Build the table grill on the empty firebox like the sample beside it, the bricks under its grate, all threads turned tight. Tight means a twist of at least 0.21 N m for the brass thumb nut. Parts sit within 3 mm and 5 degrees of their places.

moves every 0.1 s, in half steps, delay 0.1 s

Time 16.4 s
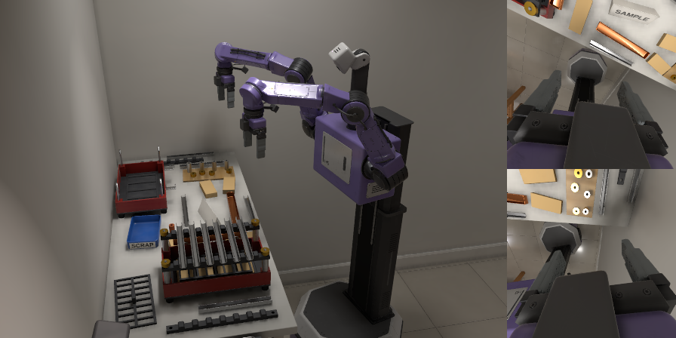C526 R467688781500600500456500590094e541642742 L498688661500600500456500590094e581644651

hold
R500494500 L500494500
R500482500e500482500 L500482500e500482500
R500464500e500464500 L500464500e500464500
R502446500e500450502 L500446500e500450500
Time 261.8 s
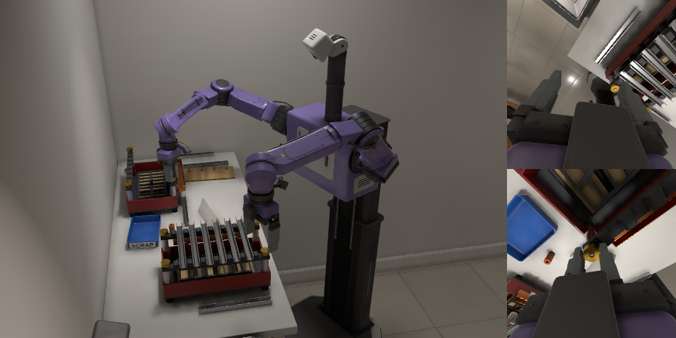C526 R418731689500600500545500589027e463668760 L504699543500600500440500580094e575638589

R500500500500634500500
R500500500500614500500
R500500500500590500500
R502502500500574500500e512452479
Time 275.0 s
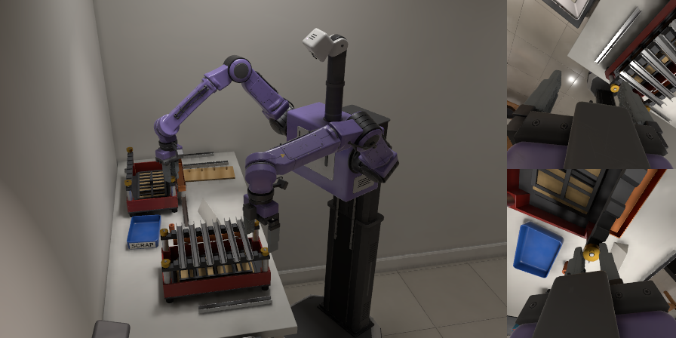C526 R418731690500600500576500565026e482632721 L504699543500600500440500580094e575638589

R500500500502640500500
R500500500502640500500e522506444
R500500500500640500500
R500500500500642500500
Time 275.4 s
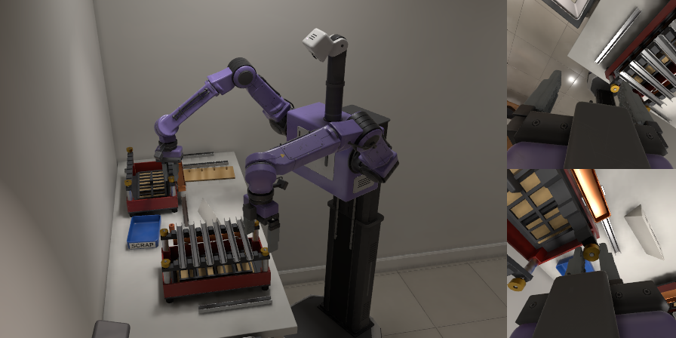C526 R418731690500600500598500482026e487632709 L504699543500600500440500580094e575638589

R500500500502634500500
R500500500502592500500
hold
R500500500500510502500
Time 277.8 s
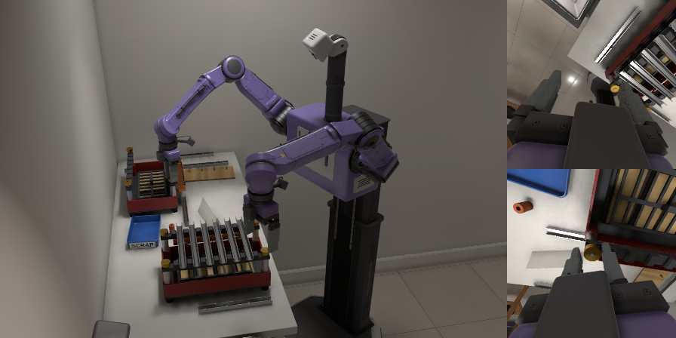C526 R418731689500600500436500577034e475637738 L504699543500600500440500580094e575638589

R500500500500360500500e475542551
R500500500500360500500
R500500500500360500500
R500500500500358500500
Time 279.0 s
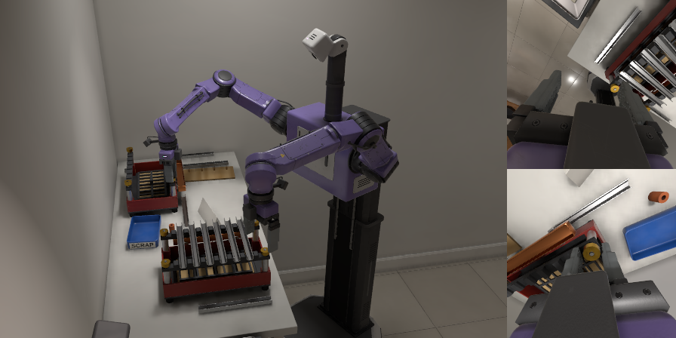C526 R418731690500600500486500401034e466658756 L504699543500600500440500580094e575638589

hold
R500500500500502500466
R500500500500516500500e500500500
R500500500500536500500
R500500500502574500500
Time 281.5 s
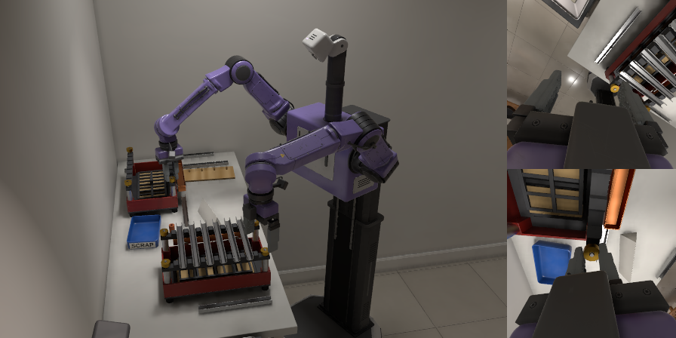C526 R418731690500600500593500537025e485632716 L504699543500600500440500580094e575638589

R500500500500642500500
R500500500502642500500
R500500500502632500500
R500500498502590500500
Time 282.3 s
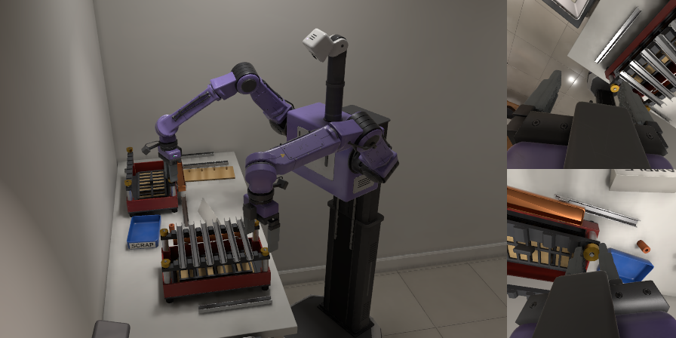C526 R418731690500600500560500420025e490635700 L504699544500600500440500580094e575638589

R500500500500484500510
R500500500500464500509
R500500500500426500500
R500500500500396500500
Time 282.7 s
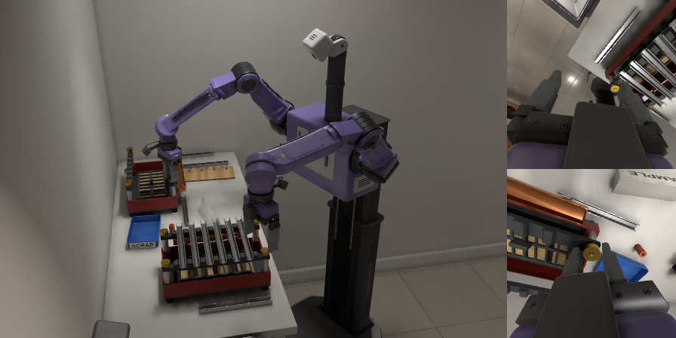C526 R418731689500600500571500429034e490634701 L504699543500600500440500580094e575638589

R500498500500376500500
R500498502500370500500e480488556
R500500500498368500500
R500500500498368500500
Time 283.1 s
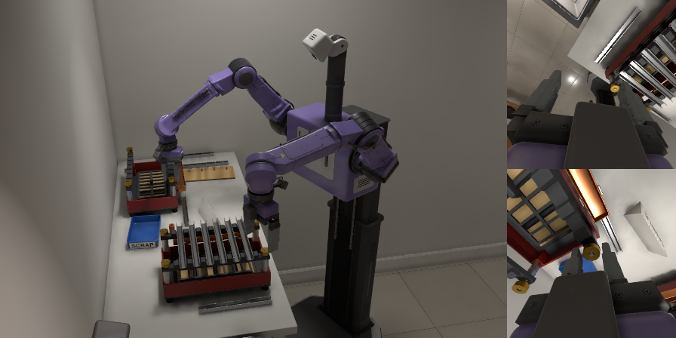C526 R418731690500600500600500498034e487632708 L504699543500600500440500580094e575638589

R500500500500368500500
R500498500500370500500
R500500500500370500500
R500500500500370500500e474510564
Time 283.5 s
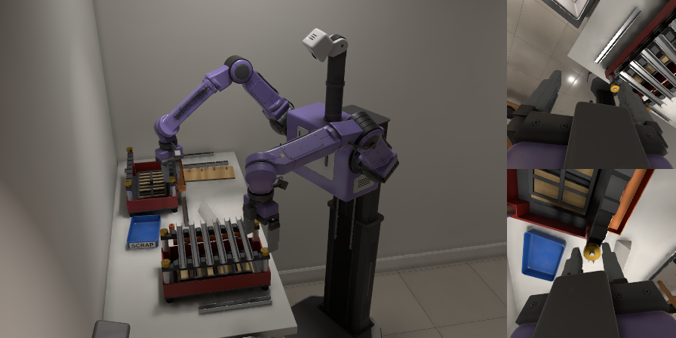C526 R418731689500600500569500573034e483632719 L504699543500600500440500580094e575638589

R500500502500368500500
R500498502500368500500
R500500500500368500500
R502500500500370500500
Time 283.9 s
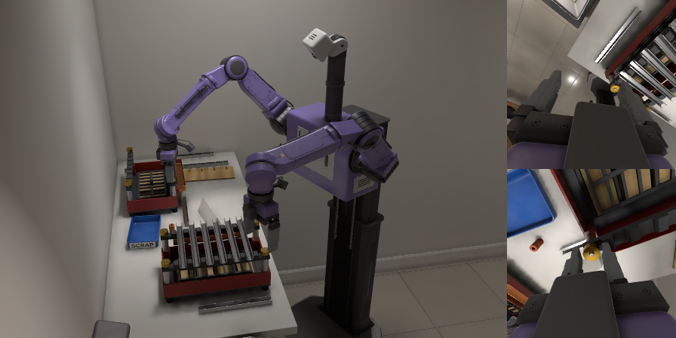C526 R418731690500600500492500600034e479634730 L504699543500600500440500580094e575638589

R502500500500370500500e472532558
R500500500500370500500
R500500500500368500500
R498500500500368500500
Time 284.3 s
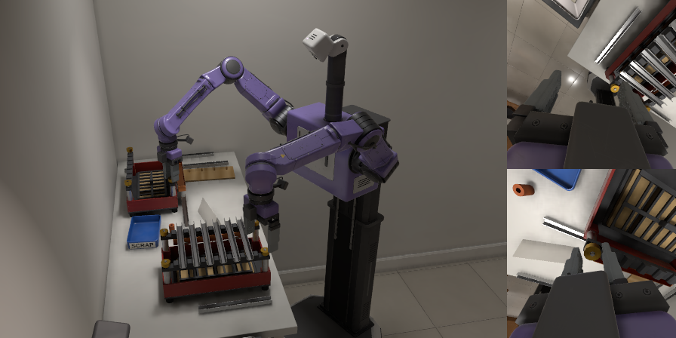C526 R418731689500600500421500562034e474639741 L504699543500600500440500580094e575638589

R500500500500368500500e478542546
R500500500500370500500
R500500500500370500500
R500500500500378500500
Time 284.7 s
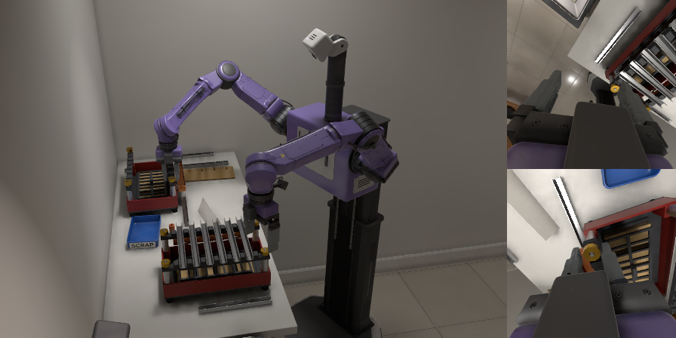C526 R418731689500600500401500483034e470646749 L504699543500600500440500580094e575638589

R500500500500414500500
hold
hold
hold
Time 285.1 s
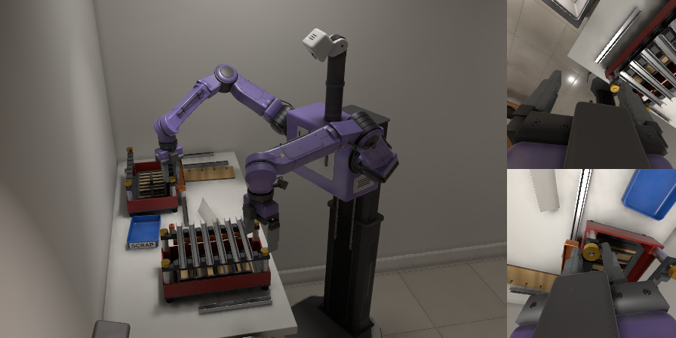C526 R418731690500600500420500439034e468651752 L504699543500600500440500580094e575638589

hold
hold
R500500500500516500466e500502502
R500500500500536500500
R502500500500572500500
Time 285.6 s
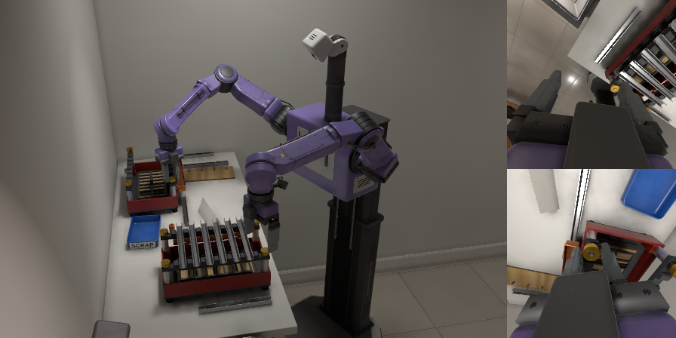C526 R418731690500600500417500444025e468651752 L504699543500600500440500580094e575638589

R500500500500604500500
R500500500500626500500
R500500500500632500500e518460463
R500500500500632500500
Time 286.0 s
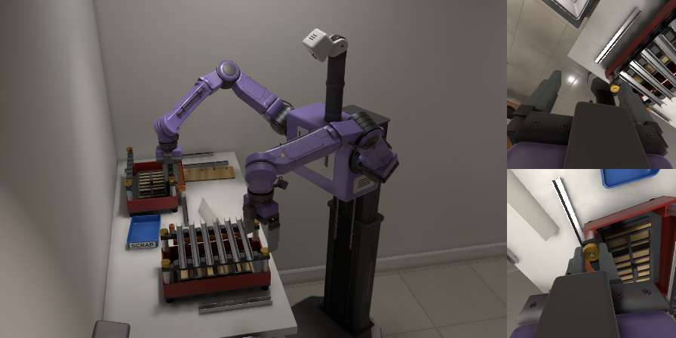C526 R418731690500600500400500505025e470646748 L504699543500600500440500580094e575638589

R500500500500632500500
R500500500502632500500e523464450
R502500500502632500500
R502500500502632500500
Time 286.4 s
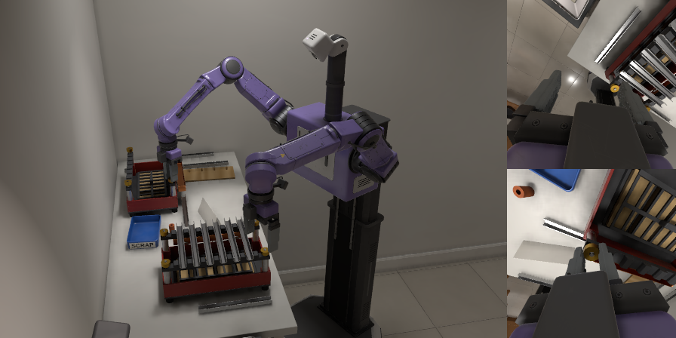C526 R418731690500600500437500578025e474639740 L504699543500600500440500580094e575638589

R502500500500632500500
R502500500500632500500
R502500500502632500500e524482443
R502500500502634500500
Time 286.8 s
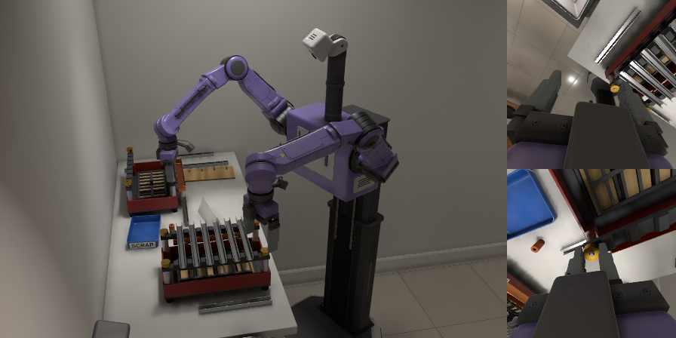C526 R418731690500600500515500599025e479634730 L504699543500600500440500580094e575638589

R502500500502632500500
R502500500500632500500
R502500500500632500500
R502500500502632500500
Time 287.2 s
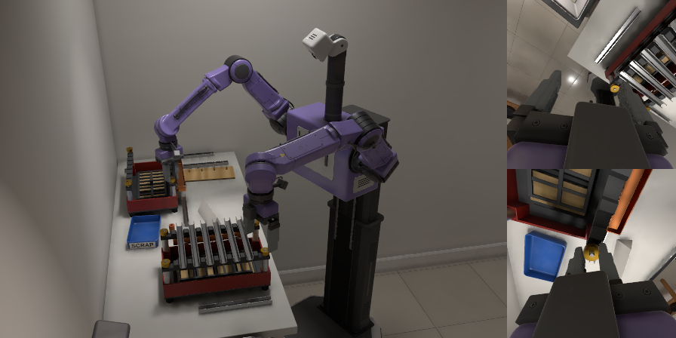C526 R418731690500600500584500555025e483632719 L504699543500600500440500580094e575638589

R500500500502632500500
R500500500502632500500e519508448
R500500500500626500500
R500500500500590500500
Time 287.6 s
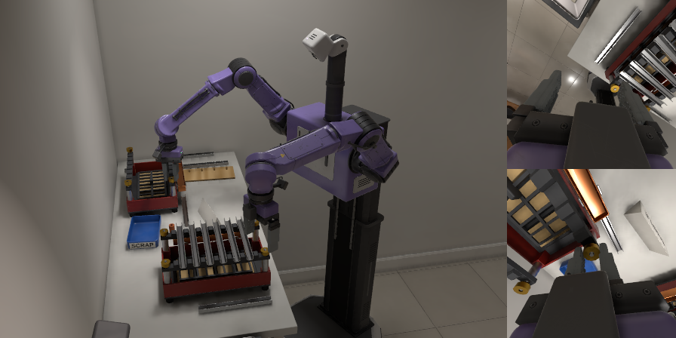C526 R418731690500600500597500476028e487632708 L504699543500600500440500580094e575638589

hold
hold
hold
hold
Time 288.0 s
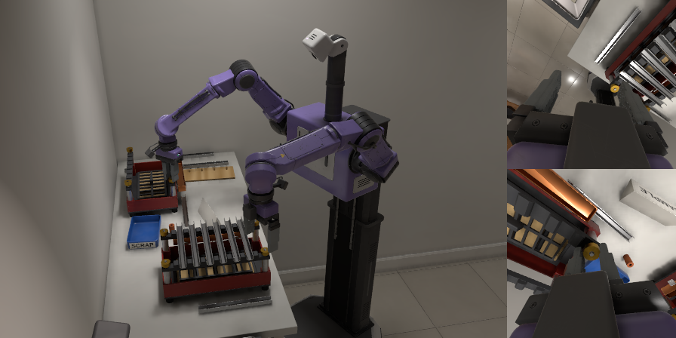C526 R418731689500600500586500449027e489633705 L504699543500600500440500580094e575638589

hold
hold
R502500502
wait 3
R502500502500486500510
R502500502500464500507
R502500502500424500500
R500500500500390500500
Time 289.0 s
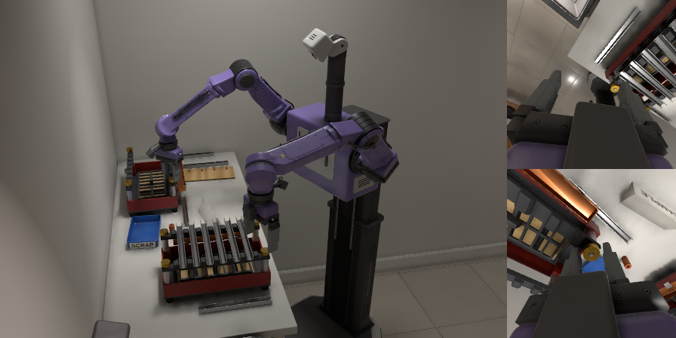C526 R418731690500600500590500456035e488633706 L504699543500600500440500580094e575638589

R500498500500368500500
R498498500500360500500
R500498500500360500500
R500500500498360500500e472504568
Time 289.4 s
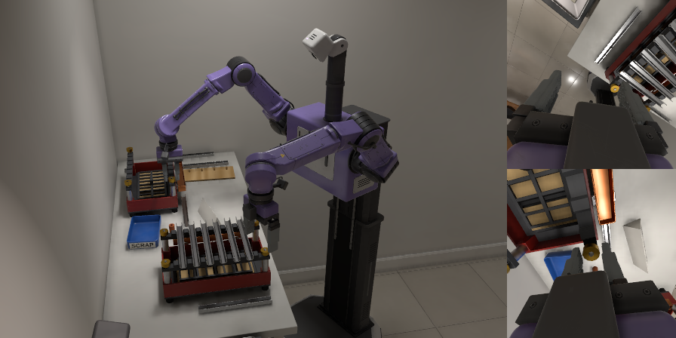C526 R418731690500600500595500530034e485632714 L504699543500600500440500580094e575638589

R500500500498360500500
R500500502500360500500
R500498500500360500500
R500498500500368500500e473520562
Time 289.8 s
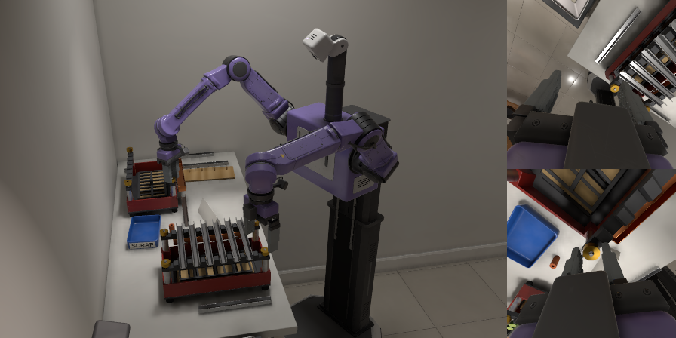C526 R418731690500600500537500593034e481633726 L504699543500600500440500580094e575638589

R500500500500410500500
R500500500500456500500
hold
hold
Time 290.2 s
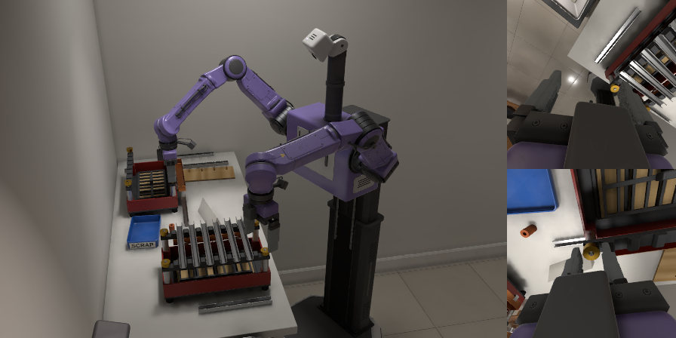C526 R418731690500600500476500597034e477635734 L504699544500600500440500580094e575638589

hold
hold
hold
R500500500500516500466
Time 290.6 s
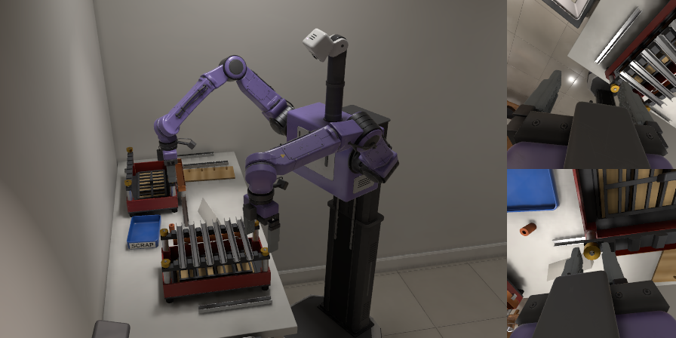C526 R418731690500600500475500597034e477635734 L504699543500600500440500580094e575638589

R500500500500536500500
R500500500500566500500
R500500500500584500500
R500500500500566500500
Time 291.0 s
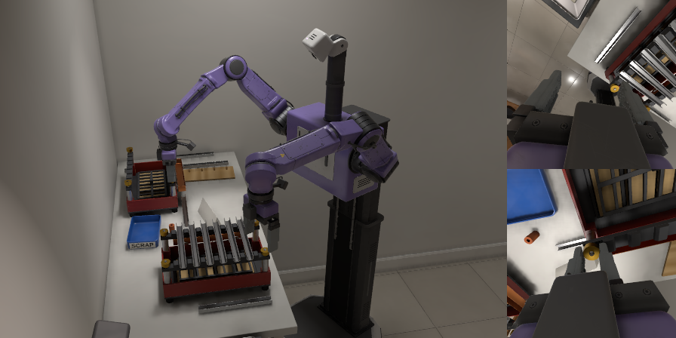C526 R418731690500600500495500600026e478634731 L504699543500600500440500580094e575638589

hold
R500500500500510500500
hold
hold
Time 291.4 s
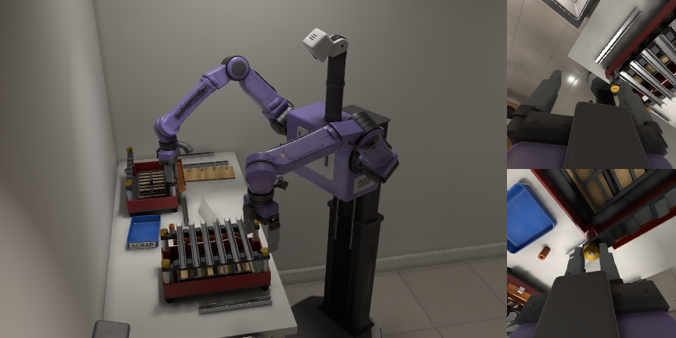C526 R418731690500600500523500597027e480633727 L504699543500600500440500580094e575638589

R500500500500502500510
R500500500500502500507
hold
hold
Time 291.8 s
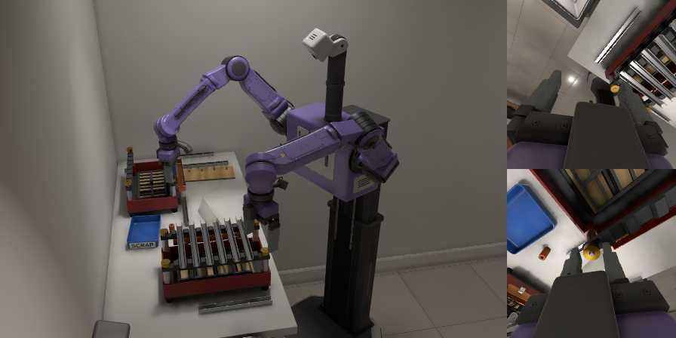C526 R418731690500600500524500597034e480633727 L504699543500600500440500580094e575638589

hold
hold
R500478502
R500456500
R500430500e522480517
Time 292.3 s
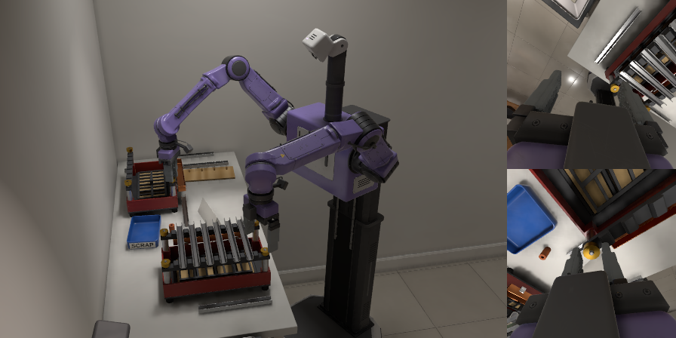C526 R418729690500600500524500597034e480633727 L504699543500600500440500580094e575638589

R502418500e524480517
R502426500e522482515
R500444500
R500470500
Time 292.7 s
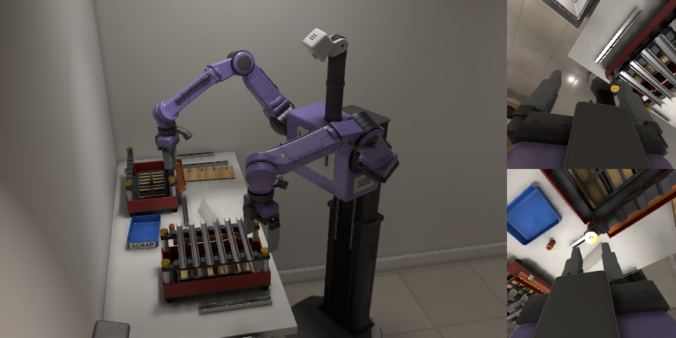C526 R419716690500600500524500597034e485629730 L504699543500600500440500580094e575638589

hold
hold
hold
hold
B500500502
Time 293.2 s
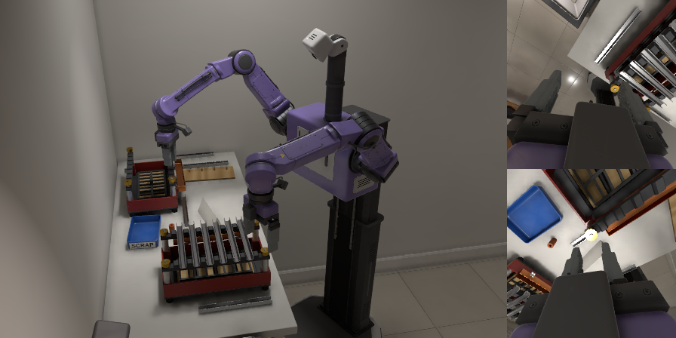C526 R418713690500600500524500597034e486628730 L504699543500600500440500580094e575638589

B500500509
B500500520
L502500498 B500500531
R501498496 L505500497 B500500541
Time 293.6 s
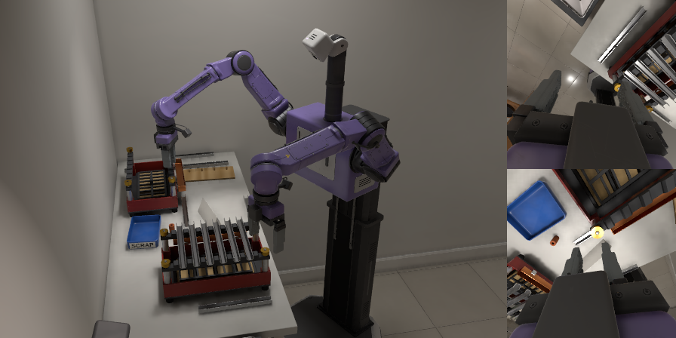C526 R418713684500600500521500598034e485628728 L509699541500600500437500578094e577638588

B500500550
R501500496 B500500558
R502500498 L502500500 B500500565
L502500500 B500500572
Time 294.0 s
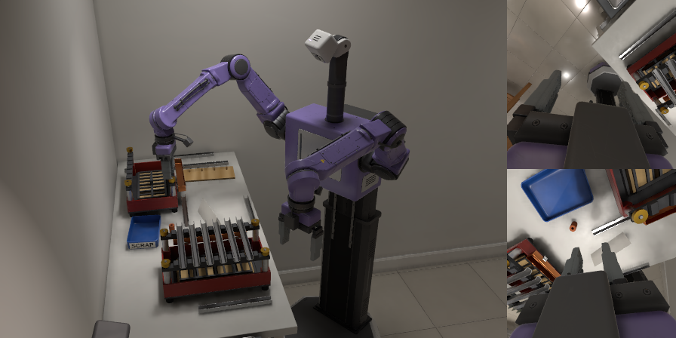C526 R422713660500600500506500600034e481628715 L533699532500600500426500567094e592638589

R502498500500498500500 B500500577
L504500499 B500500581
B500500583
R502500500 B500500584
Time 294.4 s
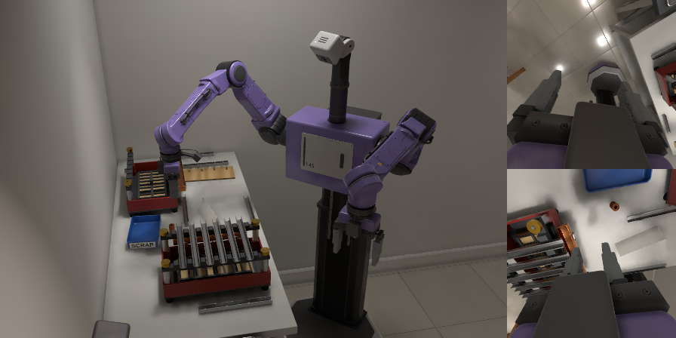C526 R434713626500600500483500599034e479629693 L571699526500600500413500549094e614638595

B500500584
B500500583
B500500580
B500500575
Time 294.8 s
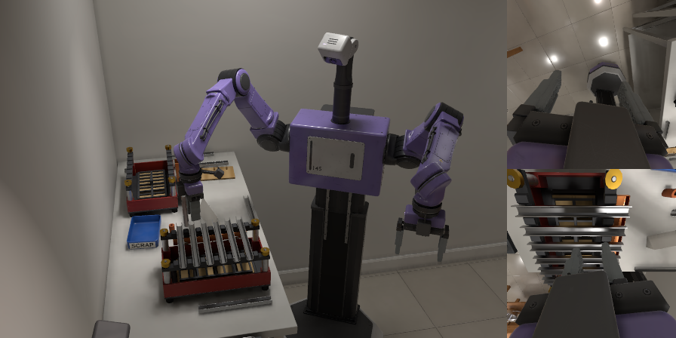C526 R454713593500600500460500592034e482629669 L611699529500600500404500527094e637638606

B500500569
R498500502 B500500562
B500500554
R497500503 B500500546
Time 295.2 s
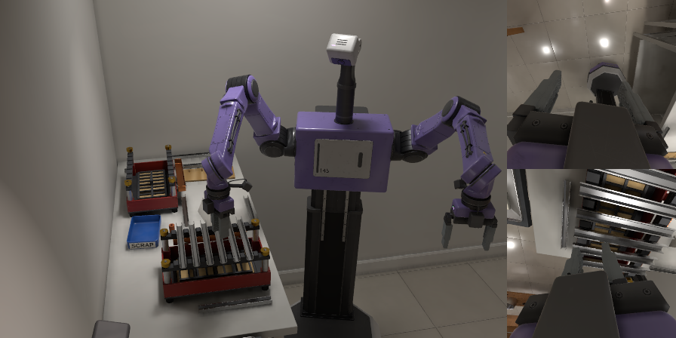C526 R476713571500600500443500582034e489629650 L643699538500600500400500508094e654638620

L496498499 B500500536
B500500526
R496500501 B500500516
R494500501500502500500 L496500499 B498500507
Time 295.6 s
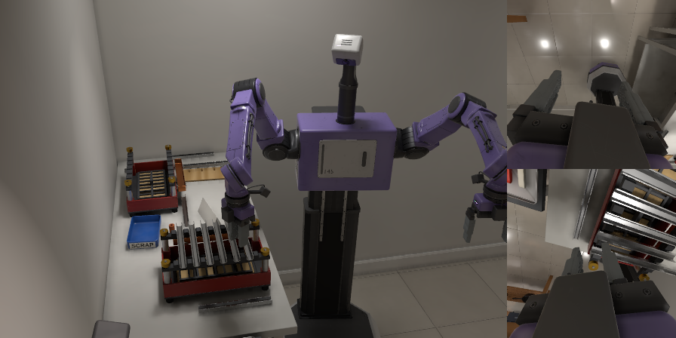C526 R489713562500600500435500576034e494628640 L657699545500600500400500498094e662638628

B490500501
B476500499
B460500499
B448500499
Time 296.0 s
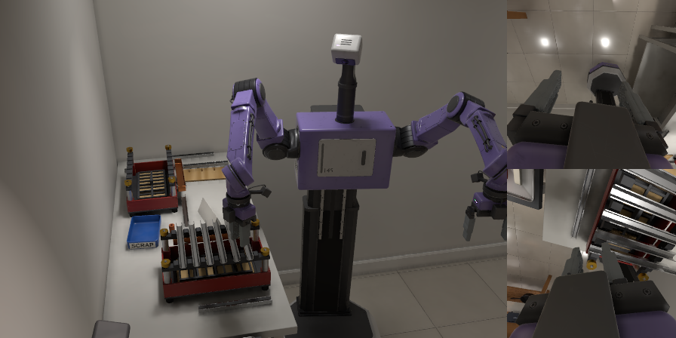C526 R489714566500600501435499576034e495628644 L657700550500600501400500497094e662638634

B441500499
B439500500
B442500500
B451500500
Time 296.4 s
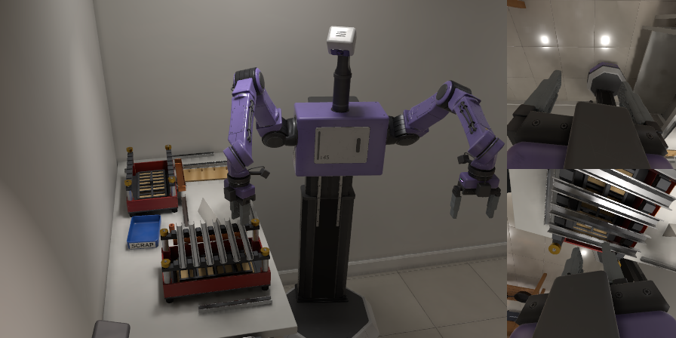C526 R488713593500600500435500576034e494628667 L657699577500600499400500498094e661638656

B463500500
B477500500
B492500498
B502500490
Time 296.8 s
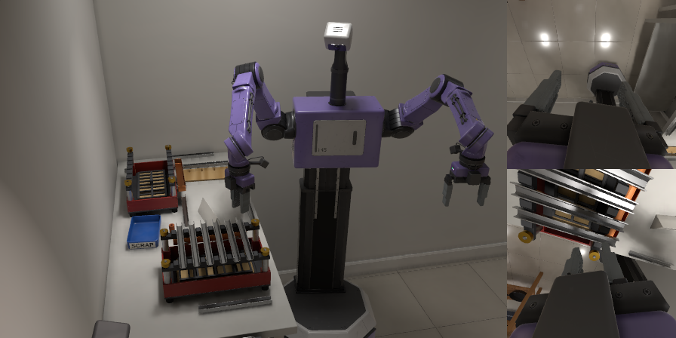C526 R488713607500600500435500576034e494628683 L656699591500600499400500498094e661638673

B508500476
R497504495 L496504493 B510500459
R495500503 L492498500 B513499446
B515499436
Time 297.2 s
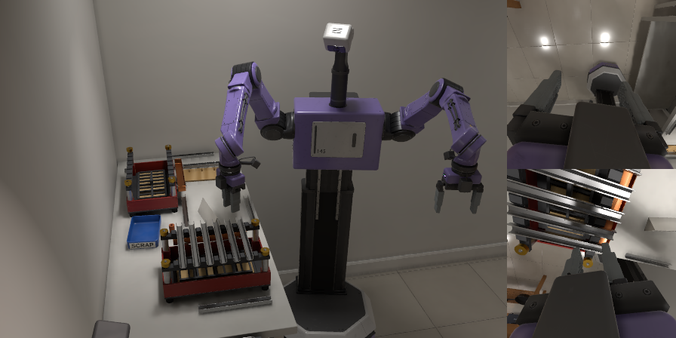C526 R478713610500600500442499581034e491628686 L645700580499600500400499506094e657638666

R495500505 B517499429
L498500498 B518499425
B519499423
B519499425
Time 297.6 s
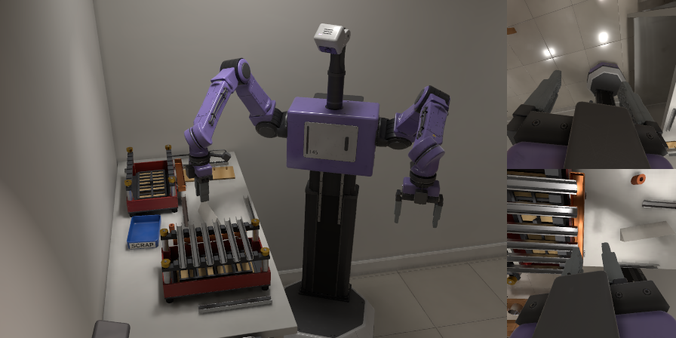C526 R452713627500600500460500592034e482628698 L609699563500600500403500526094e640638645

B517499430
B515499439
B512499450
L504500501 B509500463
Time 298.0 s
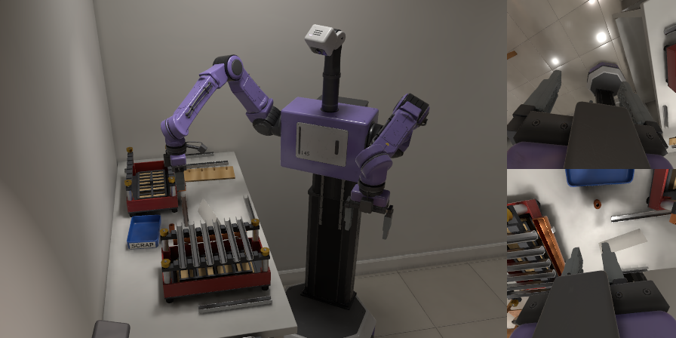C526 R432713646500600500478500598034e475628711 L574699553500600500410500544094e619638627

R505498497 B506500477
L508500500
L508500500
hold
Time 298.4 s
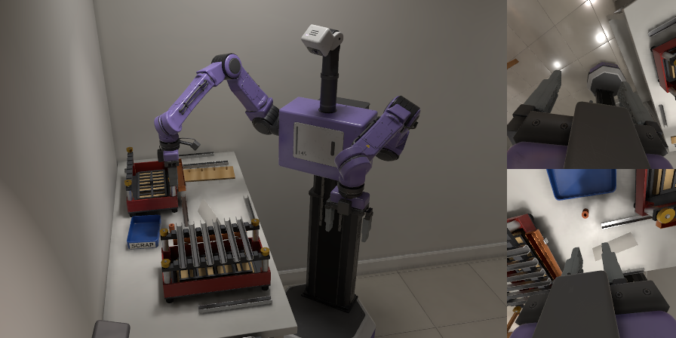C526 R427713652500600500484500599034e473628716 L564699552500600500413500549094e611638621

R502498500
hold
hold
hold
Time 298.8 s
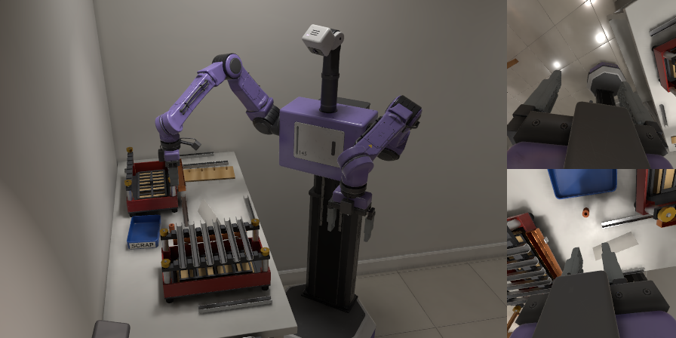C526 R428713652500600500484500599034e473628716 L565699552500600500413500549094e611638621

hold
hold
R489484507500486500500
R475474516500468500500
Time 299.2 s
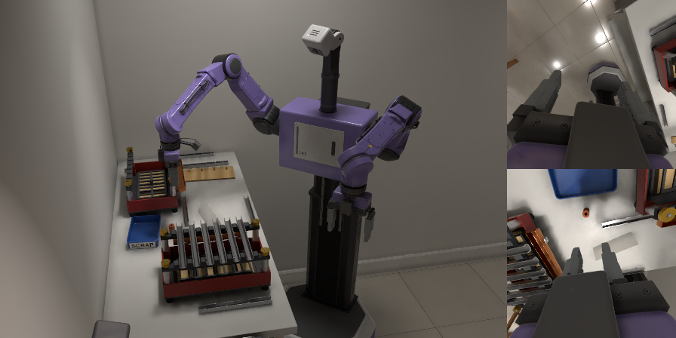C526 R428713652500600500483500599034e473628716 L565699552500600500413500549094e611638621

R453482527500440500500
R435506539500416500503
R422524546500400500500
R419530549500396500500e428554551
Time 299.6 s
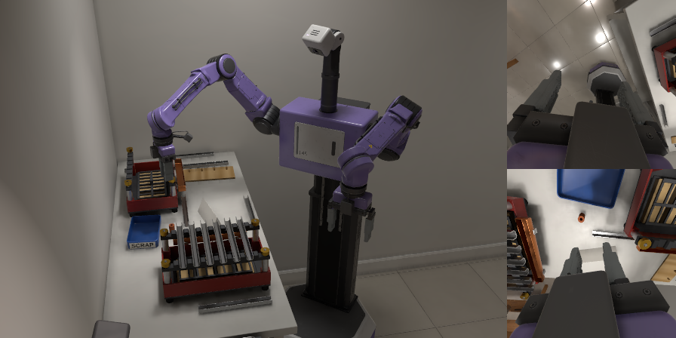C526 R419711657500600500446500584037e468631721 L565699552500600500413500549094e611638621

R419530547500396500500
R420528547500396500500
R422528546498396500500
R423528548498396500500
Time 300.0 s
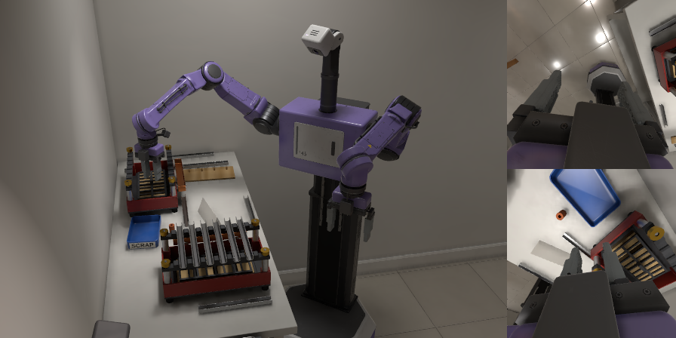C526 R404716666501600500406501533037e455641729 L565699552500600500413500549094e611638621

R420528547498396502500
R420528547500396502503
R420528547500396502500
R424526546500400500500e471560507
